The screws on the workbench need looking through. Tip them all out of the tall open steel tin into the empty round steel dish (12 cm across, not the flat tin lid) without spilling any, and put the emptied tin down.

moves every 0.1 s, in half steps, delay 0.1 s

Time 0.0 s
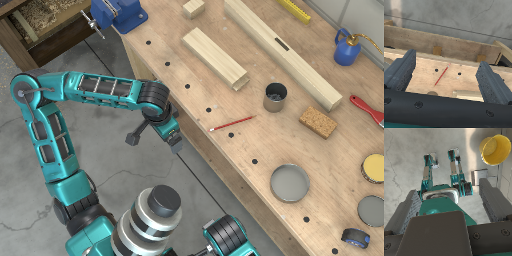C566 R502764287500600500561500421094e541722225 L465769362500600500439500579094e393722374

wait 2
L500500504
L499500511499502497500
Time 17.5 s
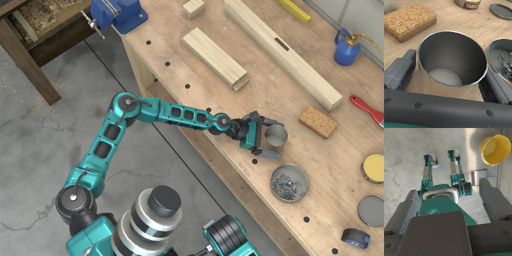C566 R502764287500600500561500421094e541722225 L550833382590541488487500401094e433780387

L476484503
L459466506
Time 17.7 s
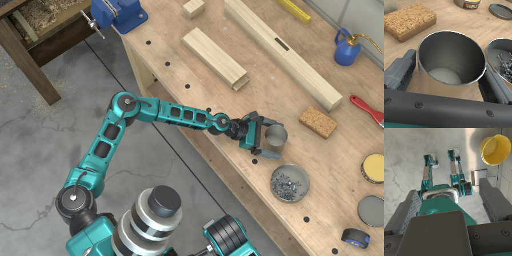C566 R502764287500600500561500421094e541722225 L548832382590541488487500401094e431778389

L445452508
L440438508
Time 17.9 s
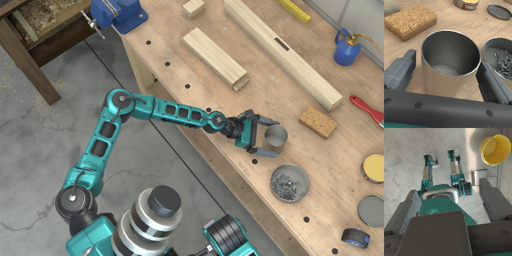C566 R502764287500600500561500421094e541722225 L545829382590541488487500401094e428776390

L441432506
L445432506
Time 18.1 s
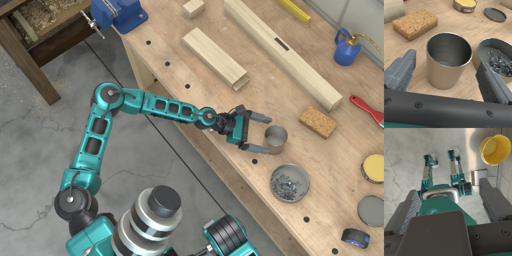C566 R502764287500600500561500421094e541722225 L536820383590541489487500401094e418766392

L450434506
L464448504
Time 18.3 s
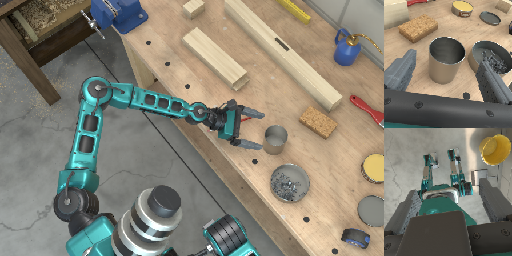C566 R502764287500600500561500421094e541722225 L531813384590541489487500401094e412759391

L479468503
L490486502
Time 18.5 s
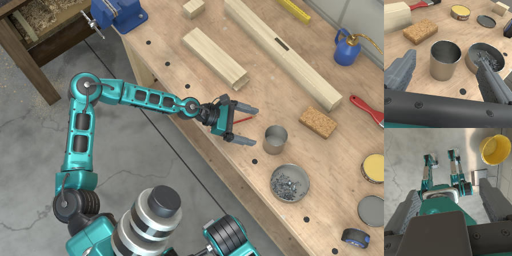C566 R502764287500600500561500421094e541722225 L528809384590541489487500401094e410757391

hold
hold
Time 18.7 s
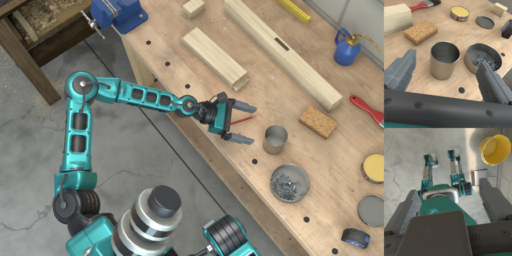C566 R502764287500600500561500421094e541722225 L526807385590541488487500401094e409755391

hold
hold
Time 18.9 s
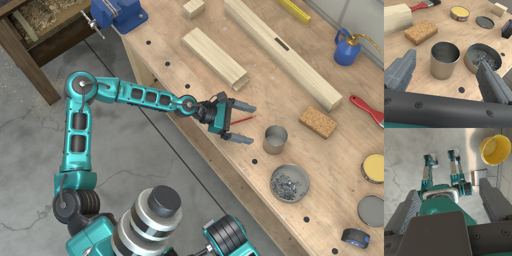C566 R502764287500600500561500421094e541722225 L526807385590541488487500401094e409755391

hold
hold
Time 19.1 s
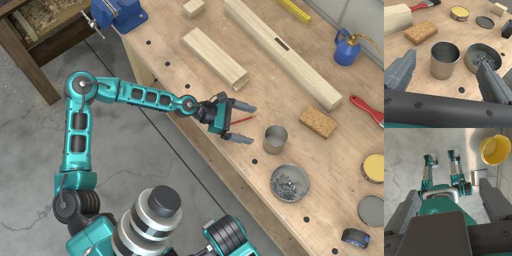C566 R502764287500600500561500421094e541722225 L526807385590541488487500401094e409755391

hold
hold
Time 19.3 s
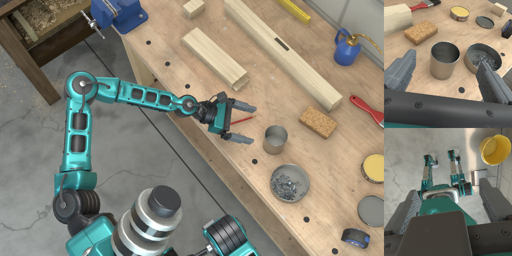C566 R502764287500600500561500421094e541722225 L526807385590541488487500401094e409755391

hold
hold
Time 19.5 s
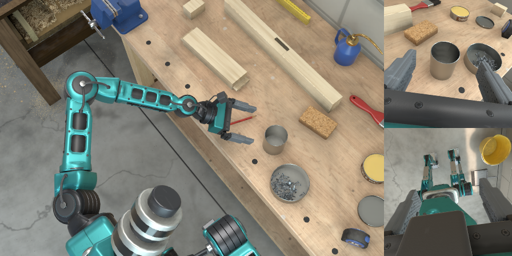C566 R502764287500600500561500421094e541722225 L526807385590541488487500401094e409755391

done
